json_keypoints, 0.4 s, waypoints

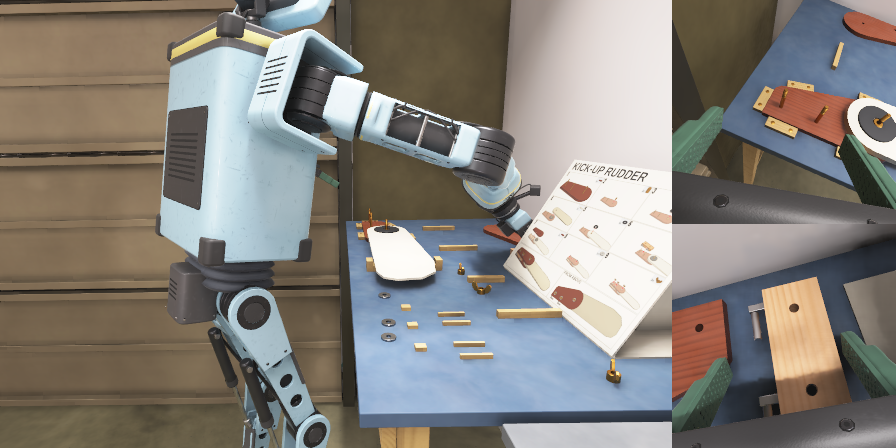R 624 -392 33, 51 -43 -75, -64 -76 0, 98. L 420 242 168, 75 -35 -57, -42 -91 0, 104. Base. Camera -444 -898 348, 60 77 -23, 79 -61 -2
{"right": {"points": [562.8, -340.1, 122.5, 661.7, -346.7, 32.8, 585.9, -436.7, 33.1]}, "left": {"points": [330.4, 283.7, 235.7, 393.9, 185.8, 167.7, 446.3, 297.9, 167.9]}, "base": [0.0, 0.0, 0.000]}

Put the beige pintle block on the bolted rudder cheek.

{"right": {"points": [561.8, -340.2, 110.0, 660.8, -346.7, 20.5, 585.1, -436.8, 20.5]}, "left": {"points": [330.4, 283.8, 235.1, 393.6, 185.6, 167.1, 446.3, 298.2, 167.2]}}
